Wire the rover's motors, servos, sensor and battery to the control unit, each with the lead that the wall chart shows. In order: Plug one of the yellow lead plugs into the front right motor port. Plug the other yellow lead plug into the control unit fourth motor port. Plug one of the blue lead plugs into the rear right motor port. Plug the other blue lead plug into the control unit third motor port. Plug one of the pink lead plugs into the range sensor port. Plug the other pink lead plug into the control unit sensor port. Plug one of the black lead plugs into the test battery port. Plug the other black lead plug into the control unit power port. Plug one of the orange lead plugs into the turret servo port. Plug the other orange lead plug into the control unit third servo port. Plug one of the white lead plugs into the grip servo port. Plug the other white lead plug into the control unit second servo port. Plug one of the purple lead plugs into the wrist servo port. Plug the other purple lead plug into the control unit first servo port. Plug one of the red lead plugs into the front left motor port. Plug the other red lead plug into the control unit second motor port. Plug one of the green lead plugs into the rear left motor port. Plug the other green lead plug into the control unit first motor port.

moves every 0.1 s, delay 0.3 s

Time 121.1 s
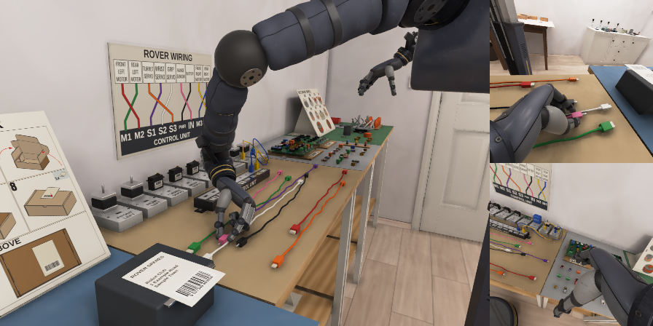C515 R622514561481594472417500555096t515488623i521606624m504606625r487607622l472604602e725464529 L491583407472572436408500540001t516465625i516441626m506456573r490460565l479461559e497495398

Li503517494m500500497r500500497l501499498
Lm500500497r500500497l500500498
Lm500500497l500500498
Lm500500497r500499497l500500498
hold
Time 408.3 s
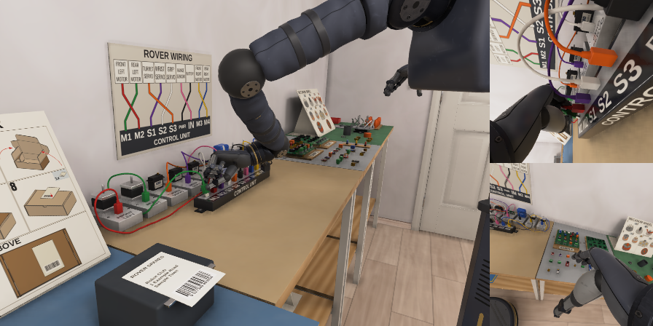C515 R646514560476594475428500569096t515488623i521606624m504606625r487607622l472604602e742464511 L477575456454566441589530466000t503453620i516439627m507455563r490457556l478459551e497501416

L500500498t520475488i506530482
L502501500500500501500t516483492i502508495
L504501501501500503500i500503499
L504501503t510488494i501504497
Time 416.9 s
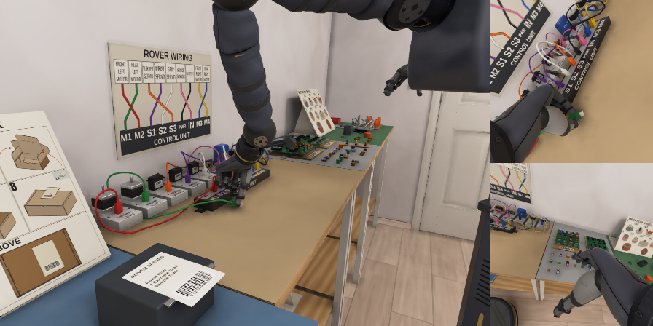C515 R646514560476594476428500569096t515488623i521606624m504606625r487607622l472604602e742464511 L495580451492600496549500413001t515465625i516443626m507456573r490460565l479461559e494466388

Lt502485495m500500497r500500497
Lm500500497r500500497l500500498
Lm500500497r500500497l500500498
hold
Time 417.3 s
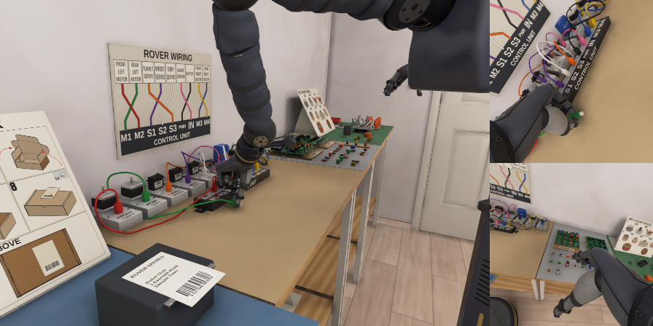C515 R646514560476594476428500569096t515488623i521606624m504606625r487607622l472604602e742464511 L495580451492600496549500413000t515464624i516443625m507456569r490460561l479460555e494466388

L500499500m500500497r500499498l500499498
L502493498499502499500
L504486495498504497500
L505487485494509493500m500499498r499499499l500499499
L506492475491513489500
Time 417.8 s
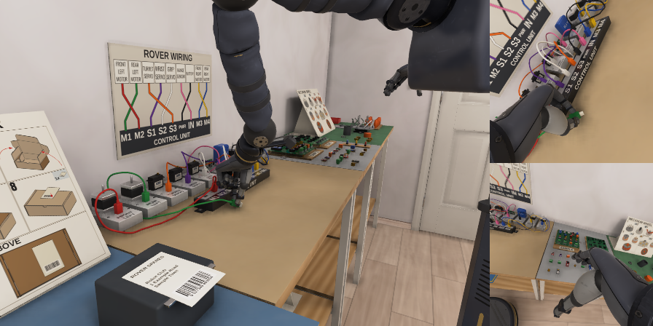C515 R646514560476594476428500569096t515488623i521606624m504606625r487607622l472604602e742464511 L495580451493600496548500412000t515464624i516442626m507456565r490459558l479460552e494465387

L504496476492513490500
L503498481494511492500r500499499
L502500485494509493500
L502500485494508493500
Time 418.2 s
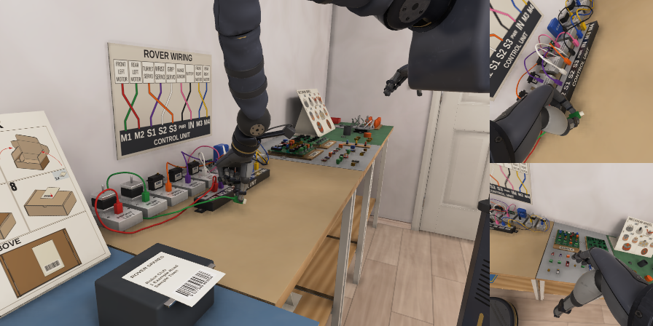C515 R646514560476594476428500569096t515488623i521606624m504606625r487607622l472604602e742464511 L497575443502599486535486407000t515464624i516442626m507455563r490458557l478458551e497457383

L502500486495507494500
L502500488496507495500
L502500489496506495500
L502501489496506495500
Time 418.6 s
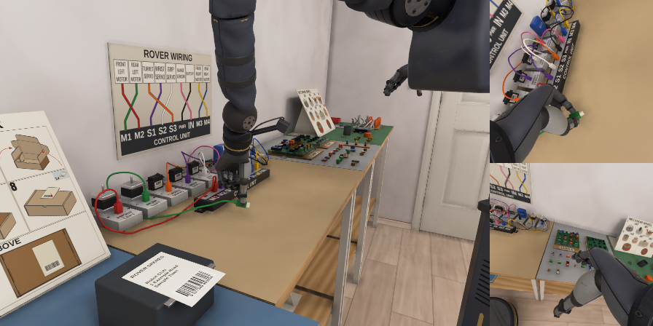C515 R646514560476594476428500569096t515488623i521606624m504606625r487607622l472604602e742464511 L498575436510597477520476405000t515464624i516442626m507455563r490458556l478458551e495452387

L502501490496506495500
L503501490496506495500
L503502485495508494500
L505503479493511491500e493497544
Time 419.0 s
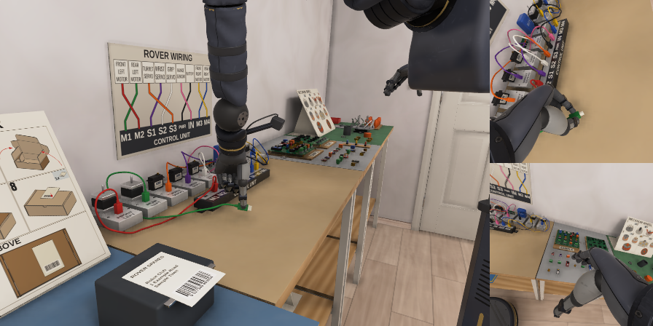C515 R646514560476594476428500569096t515488623i521606624m504606625r487607622l472604602e742464511 L499575432514595472511470405000t515464624i516442626m507455563r490458556l478458551e493448395

L505505477492512490500
L505510483494510492500
L503511489496506495500
L501507494
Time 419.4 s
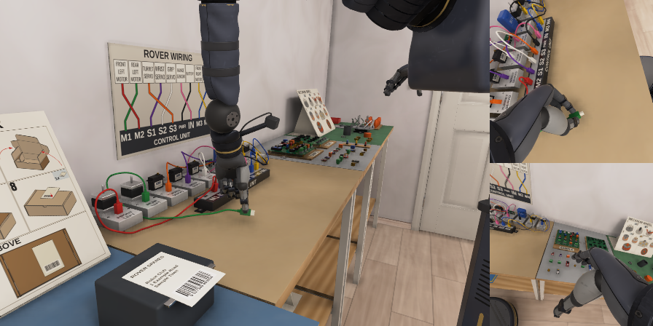C515 R646514560476594476428500569096t515488623i521606624m504606625r487607622l472604602e742464511 L501576424520590461493462408000t515464624i516442626m507455563r490458556l478458551e490446414

hold
hold
hold
hold
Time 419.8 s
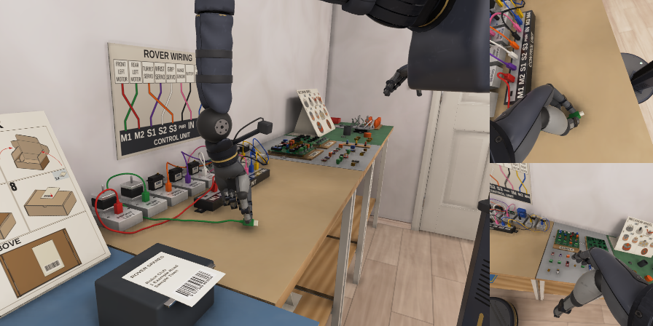C515 R646514560476594476428500569096t515488623i521606624m504606625r487607622l472604602e742464511 L502579420522587455484458411000t515464624i516442626m507455563r490458556l478458551e489449418

hold
L500502499
L500504499
L500505500
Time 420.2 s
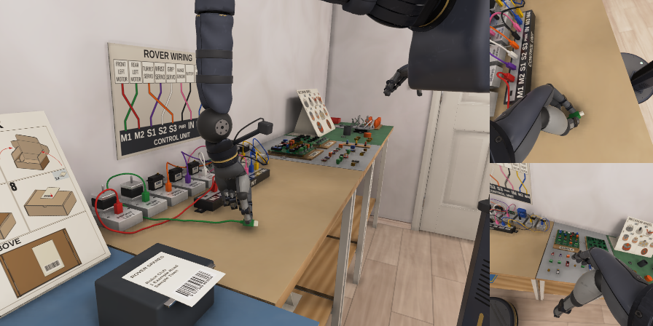C515 R646514560476594476428500569096t515488623i521606624m504606625r487607622l472604602e742464511 L502579420522587455484458411000t515464624i516442626m507455563r490458556l478458551e489450418

L500505500
hold
L500501500
hold
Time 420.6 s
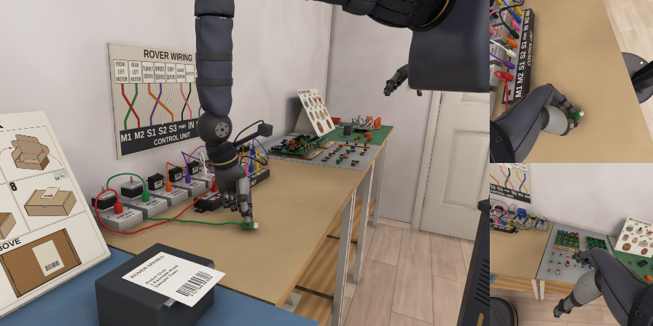C515 R646514560476594476428500569096t515488623i521606624m504606625r487607622l472604602e742464511 L502581420522587455484458411000t515464624i516442626m507455563r490458556l478458551e489451417

hold
L500500501501500500500t502489496i502511496
L500500503502500500500t501496499i501504499
L501500504502500500500t500501500i500499500
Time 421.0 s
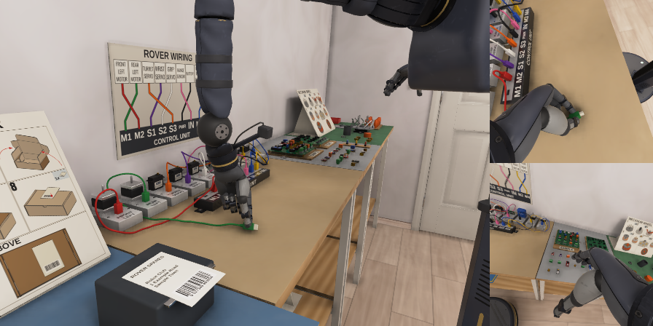C515 R646514560476594476428500569096t515488623i521606624m504606625r487607622l472604602e742464511 L502581420522587455484458411000t515464624i516443625m507455563r490458556l478458551e489452417

L501500504502500499500t500502500i500498500
L501499504503500499500t499503500i499497500
L501500504t500504500i499496500
L501500504502500500500t500503500m500500501r500500501
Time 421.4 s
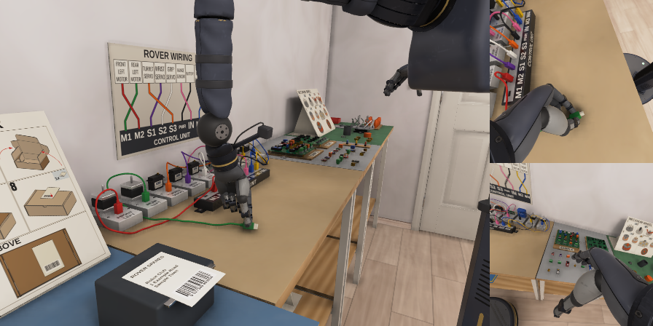C515 R646514560476594476428500569096t515488623i521606624m504606625r487607622l472604602e742464511 L502581421522588457484460410003t515466625i516441626m507455563r490458556l478458551e489452416

L501500504m500500502r500502502l500501502
L501499505501500500500
L501500505501500500500i500499500m500500502r500500502
L500500505502500500500m500500502r500500502l500500502
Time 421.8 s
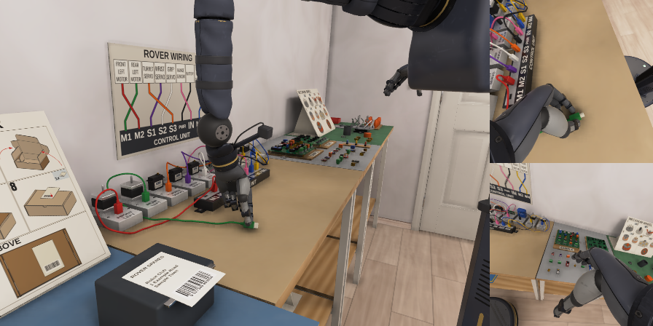C515 R646514560476594476428500569096t515488623i521606624m504606625r487607622l472604602e742464511 L503581423522589460484463409009t515470625i515438626m507455563r490458557l478458551e489452415

L500500504r500500503
L501500504501500499500m500500502
L501500503501500499500r500500503l500500502
L500499502m499502504
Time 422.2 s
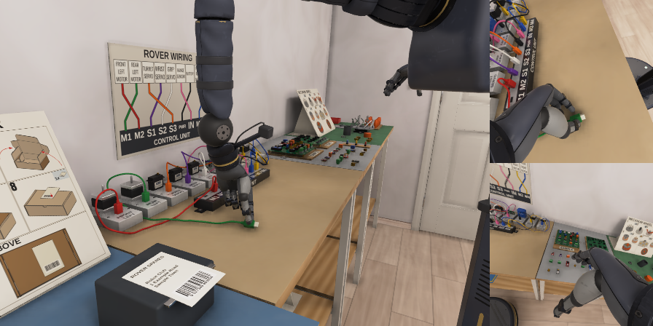C515 R646514560476594476428500569096t515488623i521606624m504606625r487607622l472604602e742464511 L503581425522590462484465408009t515470625i515437626m507455566r490459560l478459554e489452414

L500497501m499502504r500500502
L501495501m500501505r500500502l500500502
L501493500m500500502r500500502
L500495500m500500502r500500502
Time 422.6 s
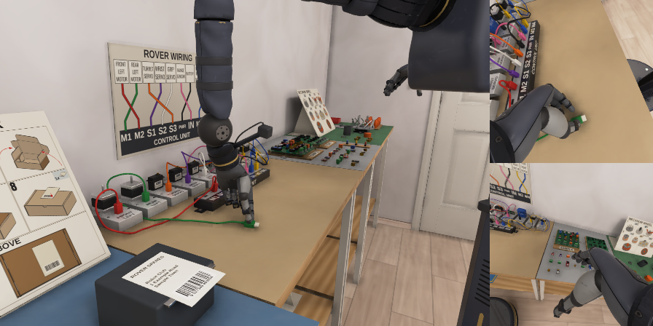C515 R646514560476594476428500569096t515488623i521606624m504606625r487607622l472604602e742464511 L503581426523590462483466408009t515470625i515437626m507456568r490459563l478459556e489452414

Lm500499502
Ll501502502
hold
Ll501501501
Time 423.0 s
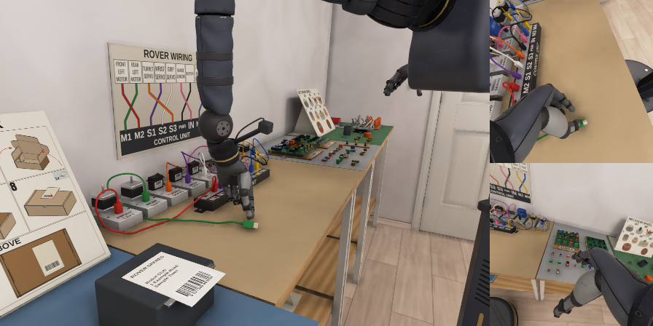C515 R646514560476594476428500569096t515488623i521606624m504606625r487607622l472604602e742464511 L503579426523590463483466408008t515470625i515437626m506457573r490459565l478459558e489450415

hold
L500500499501500500500i500499500
L499498498504500500500
L499497496508500500500
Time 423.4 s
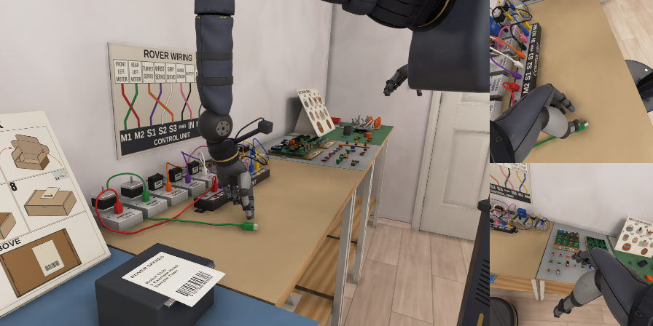C515 R646514560476594476428500569096t515488623i521606624m504606625r487607622l472604602e742464511 L503579426523590462483466408009t515470625i515437626m507456574r490459566l479461560e489450415

L499497493512500499500
L499497491516500499500
L499497489519500499500
L499498488521500499500
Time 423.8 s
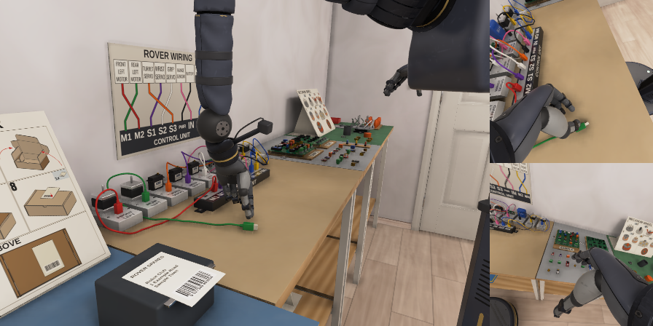C515 R646514560476594475428500569096t515488623i521606624m504606625r487607622l472604602e742464511 L503578426523592468483471406009t515470625i515436626m507456574r490459566l479461560e490450410

L498501487521499500500
L498505488518499501500
L498510490512500501500
L499514494507500501500
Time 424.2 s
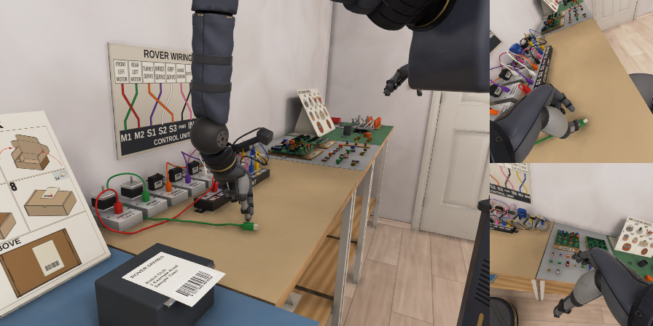C515 R646514560476594476428500569096t515488623i521606624m504606625r487607622l472604602e742464511 L502577423525597493483497402009t515470625i515436626m507456574r490459566l479461560e492453396

L500510497
L500504499501500500500
Lt500501500
L501500500
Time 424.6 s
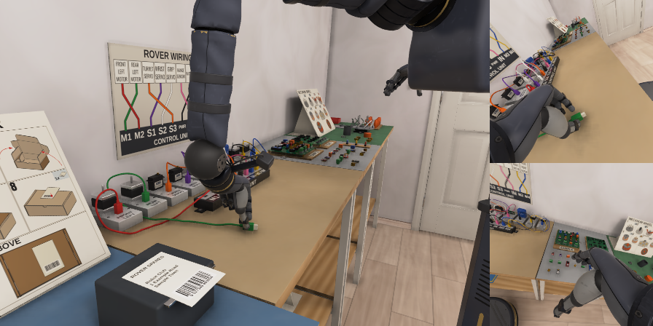C515 R646514560476594476428500569096t515488623i521606624m504606625r487607622l472604602e742464511 L502581419523596512483516403009t515470625i515436626m507456574r490459566l479461560e493462390

Lt500496500i500505500
Lt500495500
Lt500495500i501506500
Lt500495500i501506500
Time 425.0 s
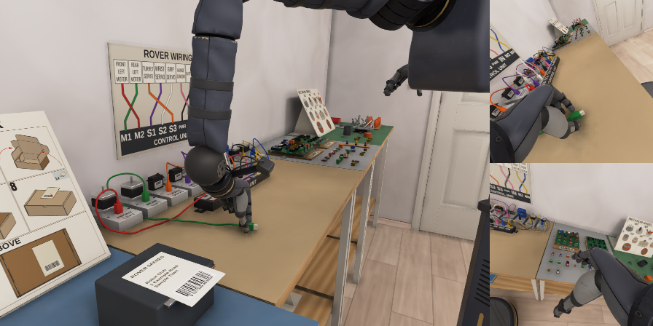C515 R646514560476594476428500569096t515488623i521606624m504606625r487607622l472604602e742464511 L502582419523596513483517403009t515470624i515436626m507456574r490459566l479461560e494463390

Lt500499500i501503500
Lt500494498i500506498m500500499l500500499
Lt501489496i502511495m500500497r500500497l500500497
Lt501485494i502514494l501500497
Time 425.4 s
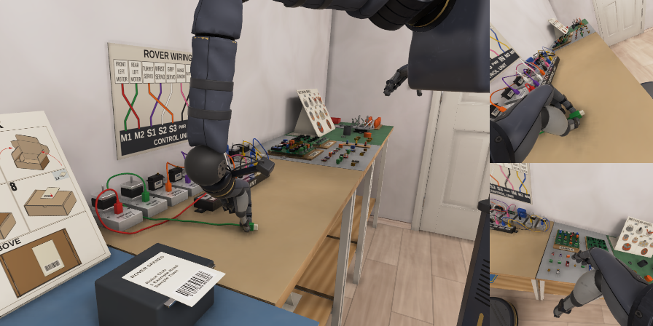C515 R646514560476594476428500569096t515488623i521606624m504606625r487607622l472604602e742464511 L502582419523596513483517403002t515466625i516441626m507456574r490459566l479461560e494463390

Lm500500497r500500497
Lt502485495m500500497r500500497l501499498
Lm500500497l500500498
Lm500500497r500500497l500500498
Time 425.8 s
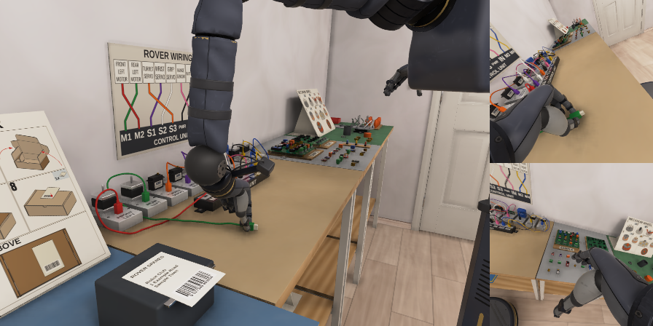C515 R646514560476594476428500569096t515488623i521606624m504606625r487607622l472604602e742464511 L502582419523596513483517403000t515465624i516443625m507456572r490459563l479461557e494463390

L501499500499500500500m500500497l500500498
L508495499495500501500m500500497r500499497l500499498
L516491498490500502500
L522492498483501504500m500500497r500499498l500499498
